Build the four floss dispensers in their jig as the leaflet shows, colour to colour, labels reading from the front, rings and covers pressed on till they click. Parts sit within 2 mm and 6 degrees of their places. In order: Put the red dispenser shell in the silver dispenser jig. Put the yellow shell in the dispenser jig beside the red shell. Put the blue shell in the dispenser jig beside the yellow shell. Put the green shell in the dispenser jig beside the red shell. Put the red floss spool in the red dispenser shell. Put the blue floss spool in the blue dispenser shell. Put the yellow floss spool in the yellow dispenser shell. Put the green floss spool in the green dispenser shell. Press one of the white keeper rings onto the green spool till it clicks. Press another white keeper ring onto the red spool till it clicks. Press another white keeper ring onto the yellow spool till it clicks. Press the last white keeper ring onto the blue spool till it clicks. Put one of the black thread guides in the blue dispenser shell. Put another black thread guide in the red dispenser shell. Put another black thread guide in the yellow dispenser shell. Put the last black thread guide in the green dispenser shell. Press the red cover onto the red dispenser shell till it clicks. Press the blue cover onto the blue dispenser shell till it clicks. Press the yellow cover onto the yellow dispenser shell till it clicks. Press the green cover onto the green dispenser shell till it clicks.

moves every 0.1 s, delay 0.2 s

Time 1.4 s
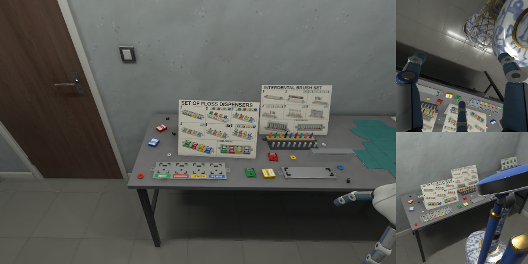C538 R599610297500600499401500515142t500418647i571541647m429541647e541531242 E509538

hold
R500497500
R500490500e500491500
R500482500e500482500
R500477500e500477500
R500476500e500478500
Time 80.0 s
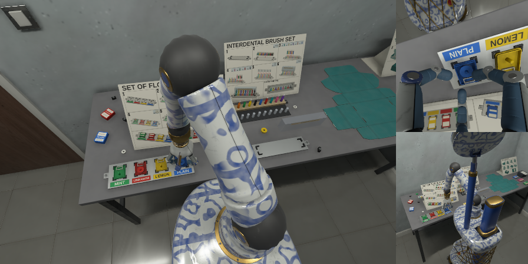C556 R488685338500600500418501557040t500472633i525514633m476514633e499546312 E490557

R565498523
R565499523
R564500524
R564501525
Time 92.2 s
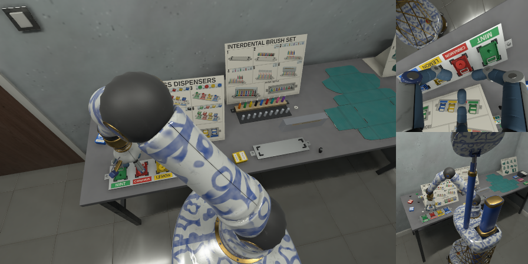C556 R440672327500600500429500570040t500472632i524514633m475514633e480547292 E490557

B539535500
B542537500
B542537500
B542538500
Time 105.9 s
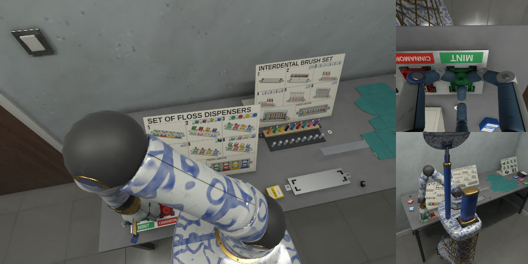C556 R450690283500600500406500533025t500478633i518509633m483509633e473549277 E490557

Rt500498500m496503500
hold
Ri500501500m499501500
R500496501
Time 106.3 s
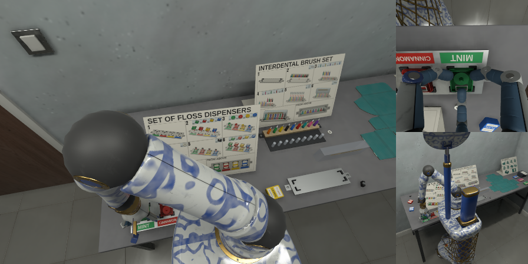C556 R450690283500600500406500533035t500474633i522512633m478512633e473549277 E490557

R500489501
R498484508500502500500
R494482520500504499500
R489485535500507499500
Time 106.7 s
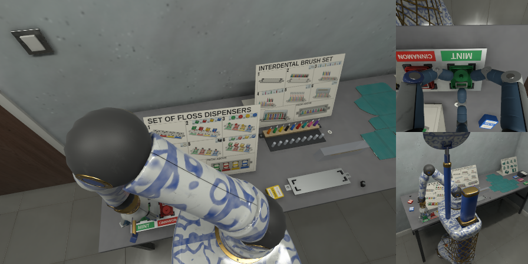C556 R450687284499600500406500533036t500474633i522513633m477513633e475548277 E490557

R484490549500511500500
R482494558500512500500
R483497560500512500500
R484498560500511500500
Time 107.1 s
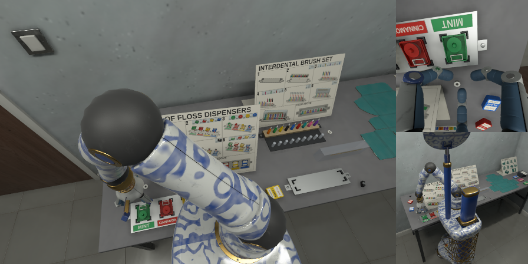C556 R445682301500600500411500545036t500474633i522513633m477513633e478546283 E490557

R485499560501511501500
R487500561501510501500
R489500562501509500500e494522526
R492501563500508500500e496524527
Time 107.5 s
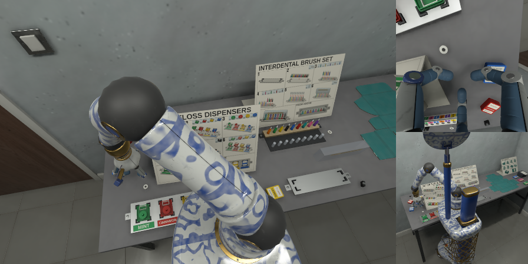C556 R438681326500600500419500559036t500474633i522513633m477513633e477552295 E490557

R496501562501508501500
R503501562501509501500
R511501561501509501500
R519501559501508501500
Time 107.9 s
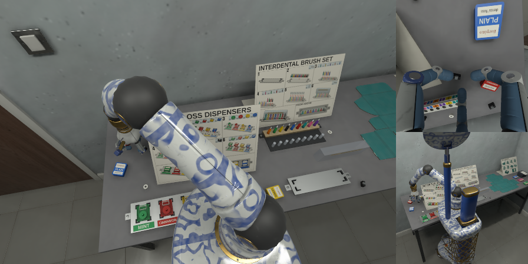C556 R435682353501600499428501569036t500474633i522513633m477513633e475562308 E490557

R526501557501508501500
R531503556501509500500
R533505554501509500500
R530506547501508500500
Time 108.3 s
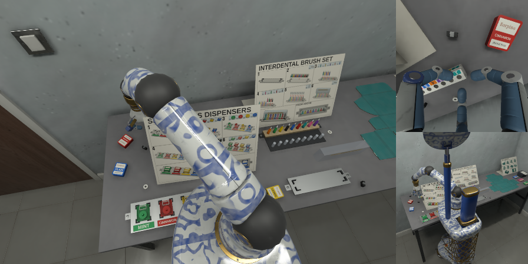C556 R444682379500600499437501578036t500474633i522513633m477513633e480572321 E490557

R525506538501507500500
R518505528501506501500
R512503518
R507502509500502500500
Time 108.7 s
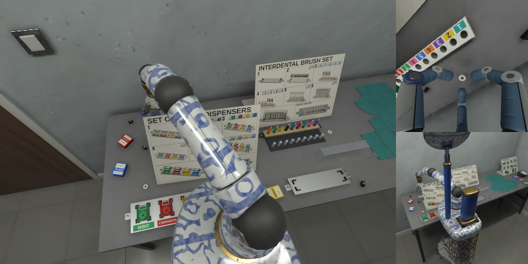C556 R456685398500600500447501585036t500474633i522513633m477513633e486583332 E490557

hold
hold
R500499500
hold
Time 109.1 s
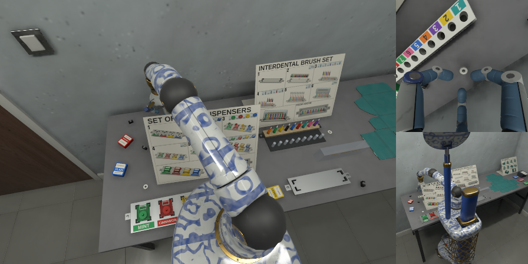C556 R458686401500600499449501586036t500474633i522513633m477513633e489587335 E490557

hold
R498511501t500503500i498499500m503499500
R497521502t500503499i497498499m503498499
R498522502t500502500i498499500m502499500
R500516500t500501499i498499499m502499499
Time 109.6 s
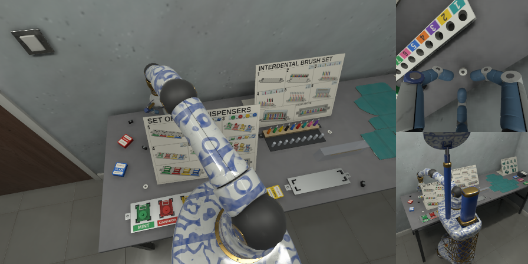C556 R458689402500600499449501586034t500475633i522512633m479513633e488588336 E490557

R500510499t500503498i496497497m504497497
R500506500t500500499i499499500m501499500
R500503500t500500501i501501501m499500501
R500501500
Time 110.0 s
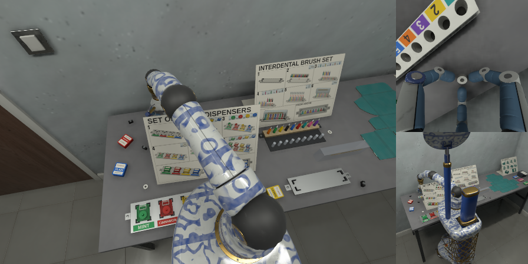C556 R457695402500600500449500586027t500478631i518510631m482510631e488594337 E490557

hold
hold
Rt500503500i498499500m502499500
Rt500505500i496497500m504498500
Rt500505500m504498500
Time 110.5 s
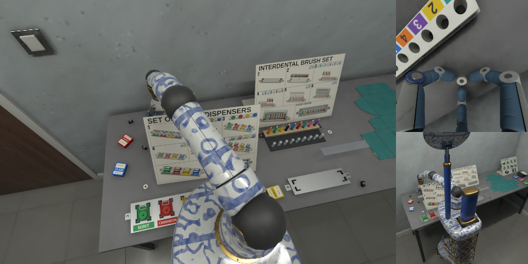C556 R457696402500600500449500586029t500477633i520512632m480511632e488595337 E490557

Rt500504500i496497500m504498500
Rt500504500i496498500m504498500
Ri496498500m504498500
Rt500504500i496498500m504498500
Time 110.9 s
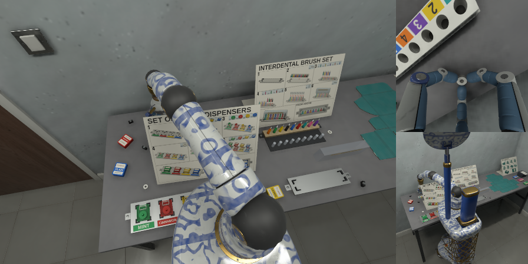C556 R457696402500600500449500586019t500483633i515509632m485509632e488595337 E490557

Rt500499500i496498500m501500500
Rt500501498i497499498m503498498
Rt500503497i496498496m505497496
R500499500
R500493500
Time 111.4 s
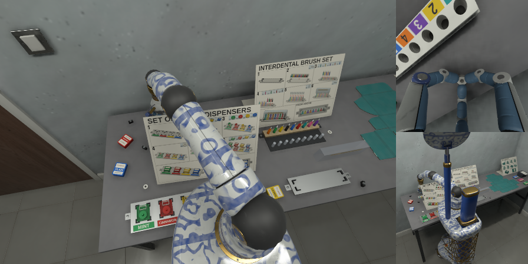C556 R457696402500600500449500586014t500485633i512507633m487507633e488595337 E490557

R500484499501499500500i496498497
R497473494i495497497m506497497
R491466487500497500500t500504498m506497496
R480473471500493500500t500505497i494497496m507496495
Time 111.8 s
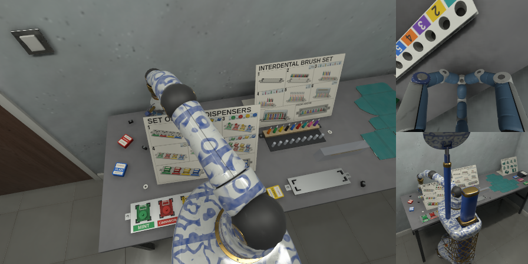C556 R457693402500600500448500586013t500485632i512507632m487507632e488592336 E490557

R468484455500490500500i493496496m508496495
R464492445499489499500t500506496i492496495m508496494e478473469
R466497443499489499500m509495494e479478468
R470500440499489500500t500507496i491495494m510495493
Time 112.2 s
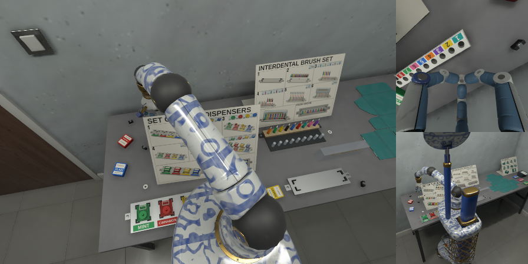C556 R449682390499600501441499580013t500485632i512507632m487507632e484577328 E490557

R476501439499489500500t500507495i490495493
R484501436499490500500
R492501434500490500500
R500500433500490499500
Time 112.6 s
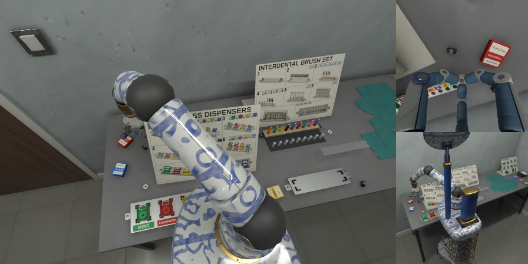C556 R436681364500600501428499569013t500486632i512507632m487507632e477567314 E490557

R506500433499491499500
R511501434499491500500
R515501434499490500500
R517501435499490499500
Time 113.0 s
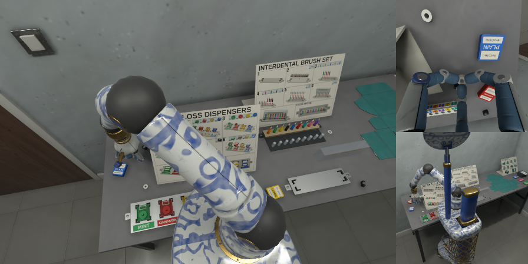C556 R435681336500600501419499558013t500486632i512507632m487507632e476556301 E490557

R519501436499490499500
R520501435499489499500
R520501438499489499500
R517504448500492499500
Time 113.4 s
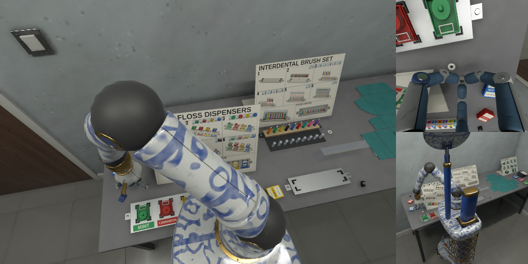C556 R443682308499600501411499546013t500486632i512507632m487507632e478548288 E490557

R512507461500494500500
R507510477499496500500
R503512491
R501508498
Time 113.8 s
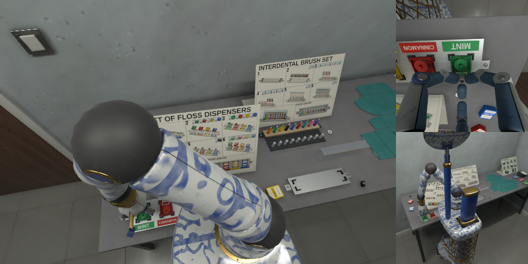C556 R450683286499600501406499534013t500486632i512507632m487507632e478544276 E490557

hold
Ri491495494m511494492
hold
hold
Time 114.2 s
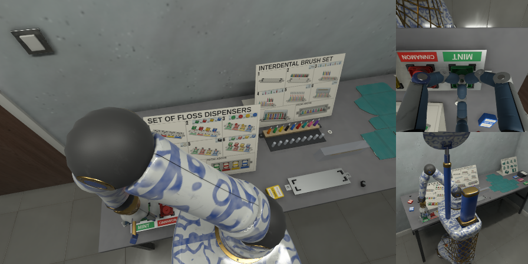C556 R451687283500600500405500532013t500486632i512507632m487507632e476546276 E490557

hold
R499500501
R499501502
R500502502
R500504501
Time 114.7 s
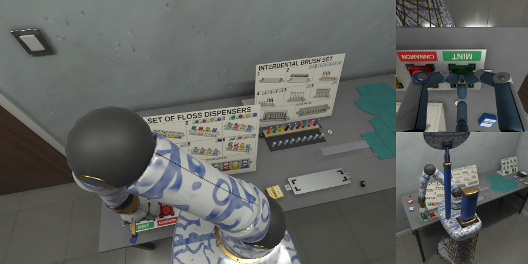C556 R450687283500600500405500532013t500486632i512507632m487507632e476547276 E490557

R500505500
R500504499
R500504499
R500504500
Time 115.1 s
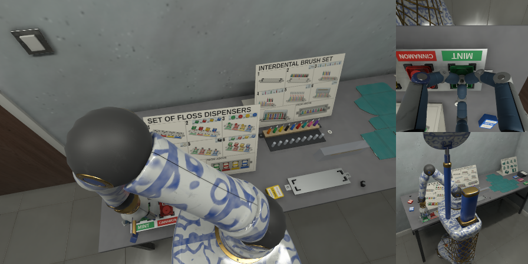C556 R450688284500600500405500532013t500486631i512507632m487507632e475547277 E490557

hold
hold
Ri492494496m512494491
R500502499
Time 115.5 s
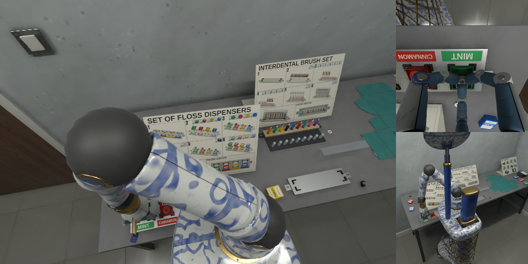C556 R450688284500600500405500532013t500486631i512508631m487507633e474548277 E490557

R500500499
R501498499
R501496499
R501495499
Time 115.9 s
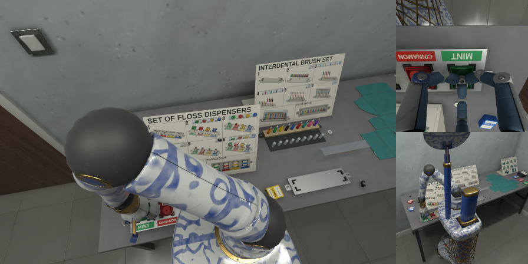C556 R450688283500600500405500532013t500486631i512507632m487508633e475548277 E490557

hold
hold
R500499500
hold
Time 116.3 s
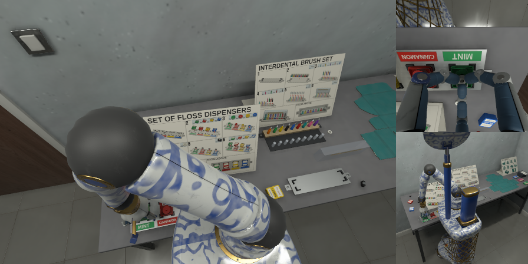C556 R451687283500600500405500532012t500486631i512507633m487508633e476547276 E490557

R500501500
R499503501500500499500t500506497i491495493m512494490
R499504501
R500504500
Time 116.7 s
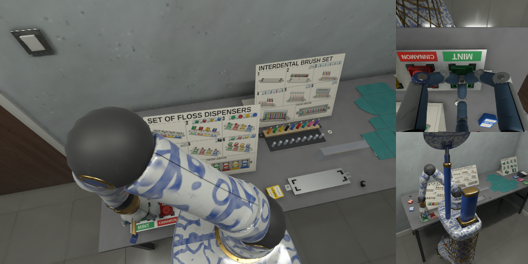C556 R451687283500600500405500532012t500486631i512507633m487508633e476547276 E490557

R500503500
R500502500
hold
hold
